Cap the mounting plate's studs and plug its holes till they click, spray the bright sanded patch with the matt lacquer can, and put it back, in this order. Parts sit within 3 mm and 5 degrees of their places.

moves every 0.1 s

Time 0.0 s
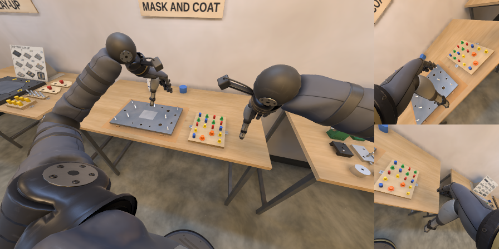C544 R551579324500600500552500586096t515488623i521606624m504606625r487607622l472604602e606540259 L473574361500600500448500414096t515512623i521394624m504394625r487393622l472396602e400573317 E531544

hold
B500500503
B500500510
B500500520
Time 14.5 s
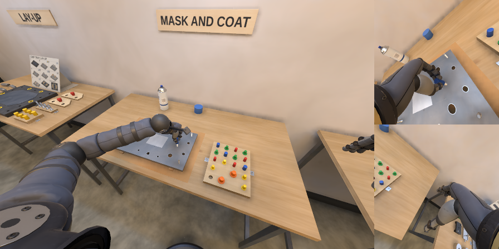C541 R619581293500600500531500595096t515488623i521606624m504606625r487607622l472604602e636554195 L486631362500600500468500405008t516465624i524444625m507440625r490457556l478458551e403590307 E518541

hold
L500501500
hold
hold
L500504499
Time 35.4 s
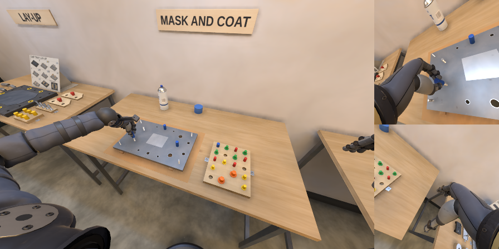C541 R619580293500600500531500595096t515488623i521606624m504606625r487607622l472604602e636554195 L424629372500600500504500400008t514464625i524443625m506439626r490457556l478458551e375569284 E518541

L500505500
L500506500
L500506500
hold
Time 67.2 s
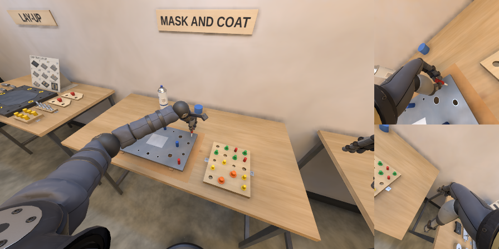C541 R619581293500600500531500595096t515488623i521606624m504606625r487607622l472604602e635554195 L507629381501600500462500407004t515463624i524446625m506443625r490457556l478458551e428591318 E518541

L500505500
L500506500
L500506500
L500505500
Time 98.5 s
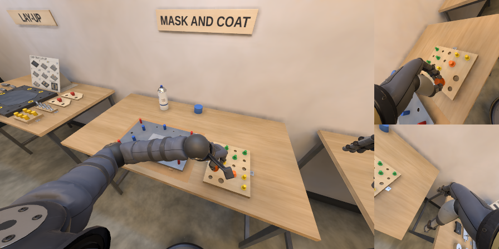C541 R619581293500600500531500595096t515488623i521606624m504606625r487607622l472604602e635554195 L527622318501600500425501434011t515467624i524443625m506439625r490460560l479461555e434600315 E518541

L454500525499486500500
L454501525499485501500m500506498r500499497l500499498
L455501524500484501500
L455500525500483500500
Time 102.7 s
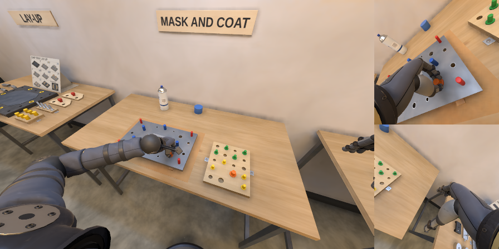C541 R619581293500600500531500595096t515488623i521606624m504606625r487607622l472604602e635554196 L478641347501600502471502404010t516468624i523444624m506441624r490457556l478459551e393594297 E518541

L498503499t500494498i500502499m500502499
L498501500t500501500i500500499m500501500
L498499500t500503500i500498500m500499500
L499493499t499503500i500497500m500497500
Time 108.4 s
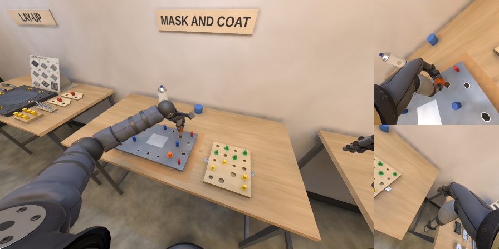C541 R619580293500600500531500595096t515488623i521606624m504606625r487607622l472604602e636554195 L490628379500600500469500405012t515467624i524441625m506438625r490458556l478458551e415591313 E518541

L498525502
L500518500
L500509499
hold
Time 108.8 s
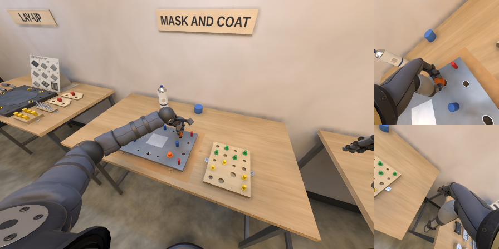C541 R619581293500600500531500595096t515488623i521606624m504606625r487607622l472604602e635554195 L489634379500600500470500405012t515467624i524441625m506438625r490458556l478458551e414594311 E518541

hold
hold
L500501501
L501503501
L502505501
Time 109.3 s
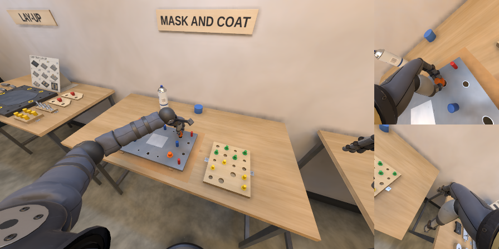C541 R619581293500600500531500595096t515488623i521606624m504606625r487607622l472604602e636554195 L490635380500600500470500405012t515467624i524441625m506438625r490458556l478458551e415594311 E518541

L501505500
L500506500
L499506500
L500506500
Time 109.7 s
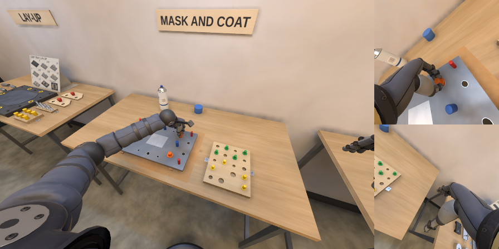C541 R619581293500600500531500595096t515488623i521606624m504606625r487607622l472604602e635554195 L490638380500600500470500405012t515467624i524441625m506438625r490458556l478458551e415595311 E518541

L500505500
L500503500
hold
hold
L500504500
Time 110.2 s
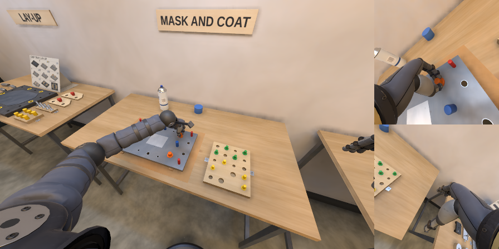C541 R619581293500600500531500595096t515488623i521606624m504606625r487607622l472604602e635554195 L490639380500600500470500405012t515467624i524441625m506438625r490458556l478458551e415596311 E518541

L500508499
L500511499
L500513500t502489497m499505498r500499499
L499514500t501488496m499506497
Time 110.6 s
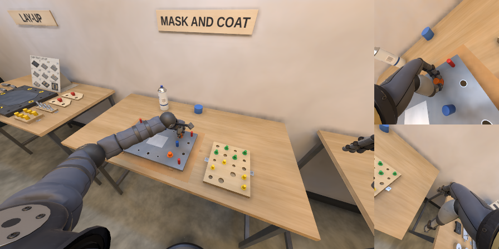C541 R619581293500600500531500595096t515488623i521606624m504606625r487607622l472604602e636554196 L490641380501600501470501405011t515467624i523443625m506439624r490458556l478458551e416597311 E518541

L499516499t501486496
Li499505499m500505499
Li499505498
hold
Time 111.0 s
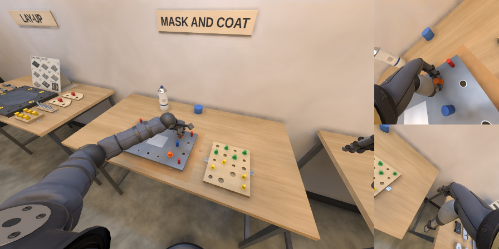C541 R619581293500600500531500595096t515488623i521606624m504606625r487607622l472604602e635554196 L490641381501600502470502405011t515467624i523443625m506439624r490457556l478458551e416597311 E518541

hold
L498518499
L498520499
L498520500
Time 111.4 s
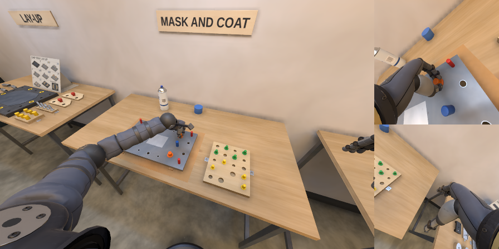C541 R619581293500600500531500595096t515488623i521606624m504606625r487607622l472604602e635554196 L490641381501600502470503405011t515467624i523444624m506440624r490457556l478458551e416597311 E518541

hold
hold
L498511500t501489497i500503499m500503499
L498504499t500496499i500501500m500501500
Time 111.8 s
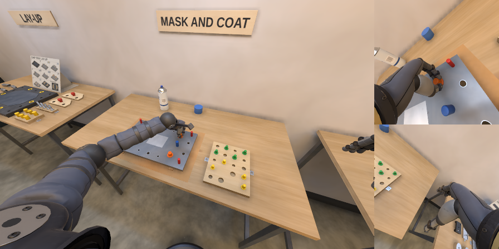C541 R619581293500600500531500595096t515488623i521606624m504606625r487607622l472604602e635554196 L490641380501600501470501405011t515467624i523443624m506439624r490457556l478458551e416597311 E518541

L498501500t500501500i500499500m500499500
L499499500t500503500i500498500m500498500
L499494499t500503500i500496500m500497500
L499486499t500504500i500496500m500497500
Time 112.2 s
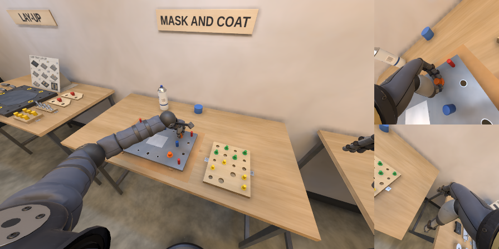C541 R619580293500600500531500595096t515488623i521606624m504606625r487607622l472604602e635554195 L490640379500600500470500405016t515470624i523441624m506437624r490457556l478458551e415597310 E518541

L501473499
L505464498t500499500i500502500m500502500e500485508
L517466490500504500500i500500501r500501502l500501501
L529475482500509500500i500499500m500502500r500502506l501502505
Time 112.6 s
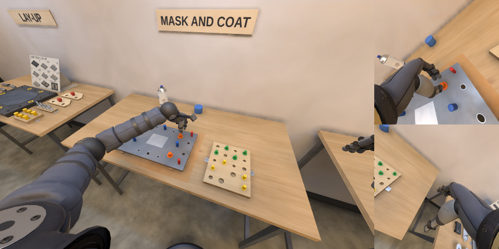C541 R619581293500600500531500595096t515488623i521606624m504606625r487607622l472604602e636554195 L495626377501600500466501406017t515470624i523439625m506437624r490458557l478459551e416592313 E518541

L538487477500513500500i500497500r500501505l500501504
L541496475500516500500i500498500m500499501r500501503l501501506
L541500475500517500500r500502504
L540500476500517500500l501501504
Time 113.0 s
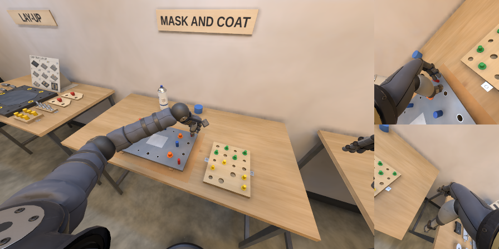C541 R619581293500600500531500595096t515488623i521606624m504606625r487607622l472604602e635554195 L512624366500600501445501417018t515470624i523437625m506437625r490460563l479461558e424593316 E518541

L539500476499518500500l500500502
L539500476499518500500r500500502e521499506
L542500474500517500500l500500501e524499506
L542502474500515499500r500499501
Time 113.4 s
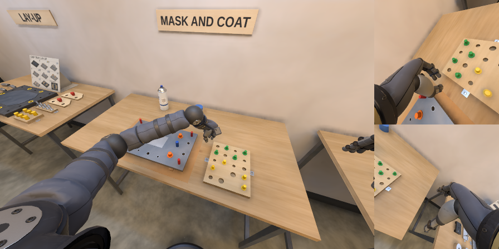C541 R619581293500600500531500595096t515488623i521606624m504606625r487607622l472604602e636554195 L530624355500600500425500434018t515470624i523437625m506437625r490461565l478461559e434593319 E518541

L535515479500511499500r500499501
L525526485500507500500
L512531492
L503529497
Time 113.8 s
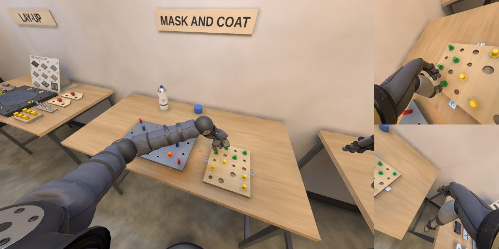C541 R619581293500600500531500595096t515488623i521606624m504606625r487607622l472604602e635554195 L538635350500600500420500440018t515470624i523437625m506437625r490460566l478461560e442598317 E518541

L499522500
L500515500
L500508500
hold
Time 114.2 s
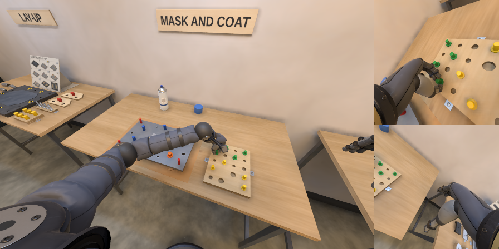C541 R619581293500600500531500595096t515488623i521606624m504606625r487607622l472604602e635554195 L539640350500600500420500440018t515470624i523437625m506437625r490460566l478461560e442601315 E518541

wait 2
Lt500496500i500504500m501505500
L499500501
Lt500496500m500505500
Lt500496500i500504500m500506500
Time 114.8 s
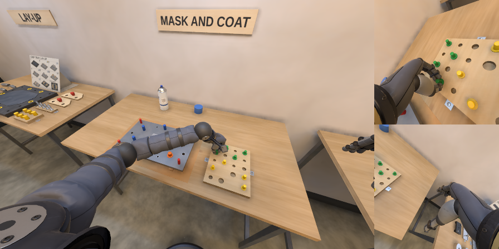C541 R619581293500600500531500595096t515488623i521606624m504606625r487607622l472604602e635554195 L538640350500600500420500440011t515466624i523441625m507441626r490460566l478461560e441601315 E518541

L500500500t500496500i500504500m500506499
Lt500501500m500501499
L500494499t500501500i500504500
L500486499i500504500
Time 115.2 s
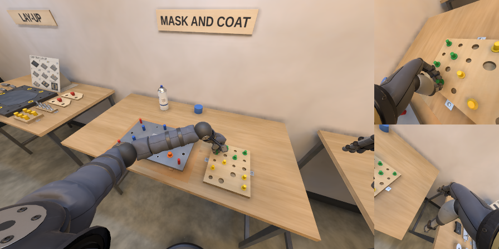C541 R619581293500600500531500595096t515488623i521606624m504606625r487607622l472604602e635554195 L538639350500600500420500440008t515467625i524444625m507443625r490460566l478461560e441600315 E518541

L500474500i500505500
L497466500t500495499i500500499m500501500
L486464500500497500500t501490497i499501499m500503499r500500498l501500498e489484508
L473470499500493500500t501491498r500500497e478487505
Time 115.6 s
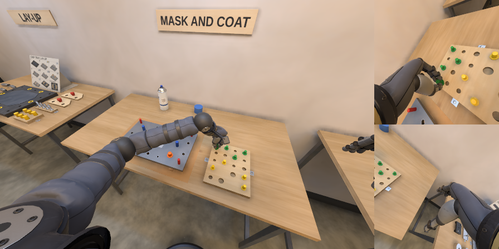C541 R619581293500600500531500595096t515488623i521606624m504606625r487607622l472604602e635554195 L536627350500600500421500439006t515465624i524446625m506443625r490460566l478461560e439595318 E518541

L462482498500488500500t501492498i499503499m500504498l501500497e469494498
L456495497500484500500t501492498i499505498m499505498r500500497l501500497
L455501497500483500500t501491497r500500497
L457501498499482500500t501489497i499505498m499506498l501500498
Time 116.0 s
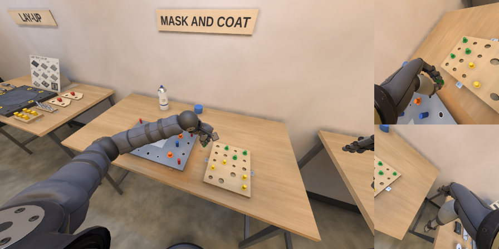C541 R619581293500600500531500595096t515488623i521606624m504606625r487607622l472604602e636554195 L519622349501600501436501423005t515464624i523446625m506443625r490460562l479461556e426595316 E518541

L457501498499482500500t501488496i499506498m500506497r500500497l500500498
L457501498500483501500t501488496m500507497l500500498
L460505498500486501500t501487496i499507498m500508497r500499497l500500498
L467510498500489500500l500499498
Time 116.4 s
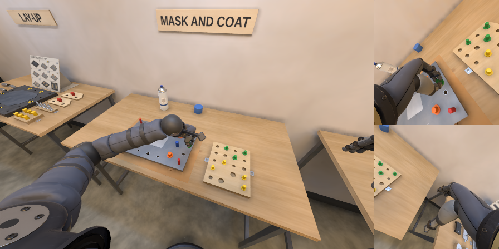C541 R619581293500600500531500595096t515488623i521606624m504606625r487607622l472604602e635554195 L500623348501600500457501410003t515463624i524447625m506443625r490460559l479461554e412595310 E518541

L479519499t501489496i499505498m500507497r500499498
L491525500t501491497i499503498m500506497r500499498
L497524500499500501500l500499499
L500518500i499503499r499499499e498503497
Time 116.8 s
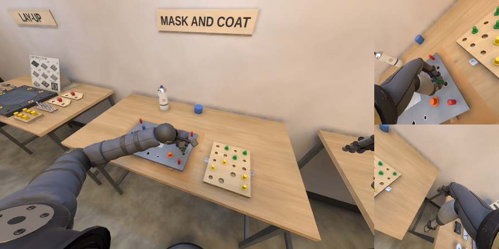C541 R619581293500600500531500595096t515488623i521606624m504606625r487607622l472604602e636554195 L494632348500600500461500408004t515464624i524447624m506444625r490459557l478460552e407597305 E518541

L500509499500500500500t500491497r499498499l500499499
L500502500
L500500500
hold
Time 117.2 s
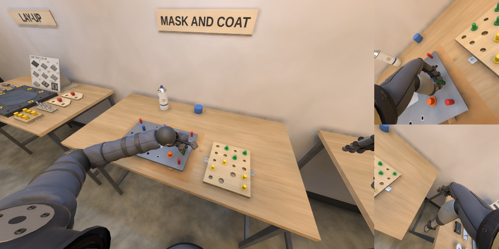C541 R619581293500600500531500595096t515488623i521606624m504606625r487607622l472604602e636554195 L495635348501600500461500408004t515464624i524447625m506444625r490457556l478459551e407597305 E518541

hold
L501502501
L501504502
L501505502
L500505501
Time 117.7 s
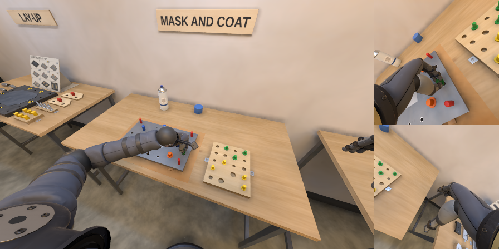C541 R619581293500600500531500595096t515488623i521606624m504606625r487607622l472604602e635554195 L495636348500600500461500408004t515464624i524447625m506444625r490457556l478459551e407598305 E518541

L500506500
L500506500
L500506500
L499505500
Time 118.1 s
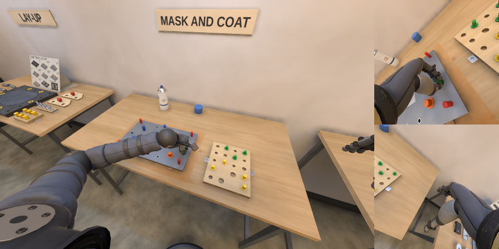C541 R619581293500600500531500595096t515488623i521606624m504606625r487607622l472604602e635554195 L495638348500600500461500408004t515464624i524447625m506444625r490457556l478459551e407599304 E518541

L500503500
hold
hold
L500505500
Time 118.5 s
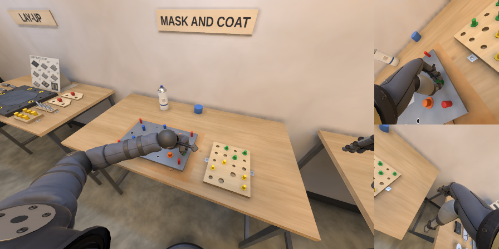C541 R619581293500600500531500595096t515488623i521606624m504606625r487607622l472604602e635554195 L495639348500600500461500408004t515464624i524447625m506444625r490457556l478459551e407599304 E518541

L499509500
L499513500
L499518500t501488496i499503499m499506497
L499518501t501486496
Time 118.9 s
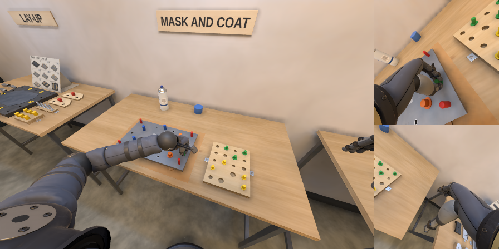C541 R619581293500600500531500595096t515488623i521606624m504606625r487607622l472604602e636554196 L495641349501600501461502408004t515466624i523449624m506445624r490457556l478459551e407600304 E518541

L499520500t501484495i499503499m500505498
L498520500
hold
hold
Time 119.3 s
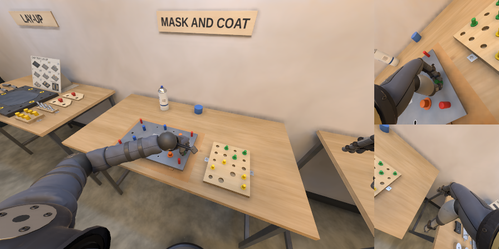C541 R619581293500600500531500595096t515488623i521606624m504606625r487607622l472604602e636555197 L495642350502600502461503408003t515466624i523449624m506446624r490457556l478459551e407600304 E518541

L498512500t501492498i500501500m500502500
L498504500t500499500i500499500m499500500
L499501500t500502500i500499500m500499500
L499499500t500503500i500497500m500497500
